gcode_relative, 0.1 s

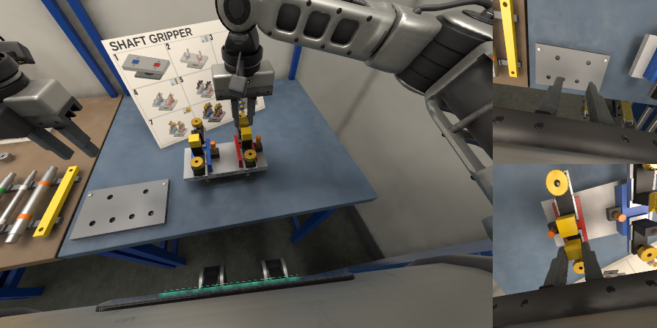R 432 -31 160, 1 0 -100, -7 100 0, 22. L 345 284 187, 0 0 -100, 2 -100 0, 36. Base. Head -6 54. Camera 113 -7 426, 58 -6 -81, -10 -100 0

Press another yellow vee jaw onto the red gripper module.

T1 G91 G1 X0.0 Y0.0 Z0.0 A0.0 B0.0 C0.0 S0.4
